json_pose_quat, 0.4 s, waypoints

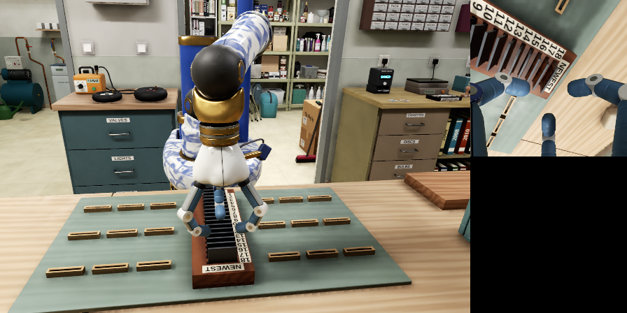R 626 0 106, 7 2 -100, 100 -2 7, 48, tips 0 -32 133, 28 16 132, -27 16 133. Base. Camera 1072 -52 414, -92 15 -37, 15 99 2
{"arm": {"position": [0.626, 0.000, 0.106], "rotation": [0.015, 0.715, 0.698, 0.032], "gripper": 0.048, "thumb": [0.000, -0.032, 0.133], "index": [0.028, 0.016, 0.132], "middle": [-0.027, 0.016, 0.133]}, "base": [0.000, 0.000, 0.000]}

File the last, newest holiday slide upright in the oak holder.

{"arm": {"position": [0.570, 0.001, 0.154], "rotation": [0.014, 0.715, 0.699, 0.032], "index": [0.027, 0.016, 0.132]}}
